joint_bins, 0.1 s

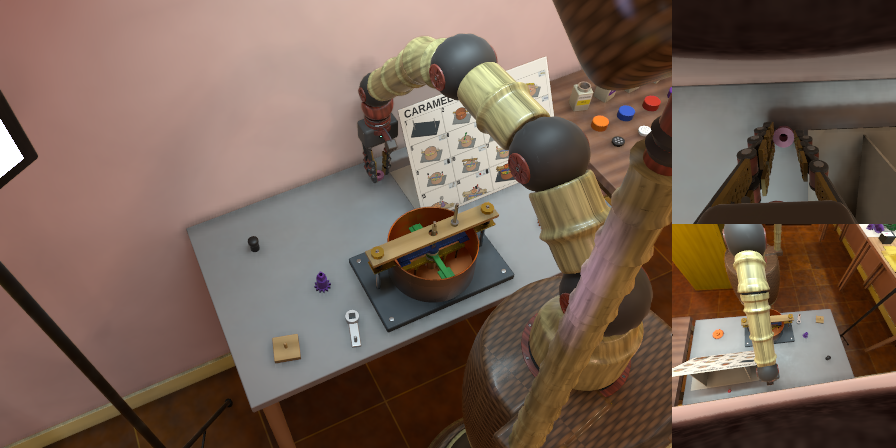R joints 10 51 26 59 0 43 2, 741 -119 834, 0 0 -100, -21 -98 0, 27. Torso joints 309. Camera -149 565 2067, 52 -31 -79, -59 -81 -7

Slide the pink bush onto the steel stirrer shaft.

127 124 128 131 128 129 129 41 128
